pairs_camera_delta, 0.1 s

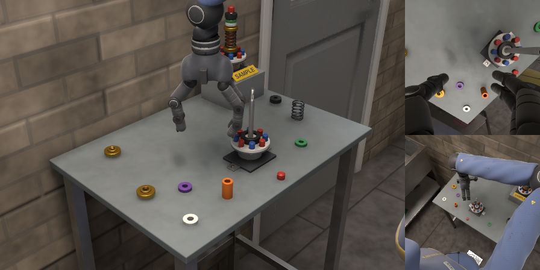R 14 -24 1166, 4 86 50, 99 4 -15, 94, tips 0 -64 177, 15 52 178, -15 53 178. Camera 686, -1 -87 -50

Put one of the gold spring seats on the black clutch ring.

position x=-48 y=+14 z=+9 rotation rx=+0.0 ry=-0.2 rz=+0.5 grip=-18 thumb thumb_x=+0 thumb_y=+9 thumb_z=+0 index index_x=+0 index_y=-12 index_z=-10 middle middle_x=+0 middle_y=-12 middle_z=-8
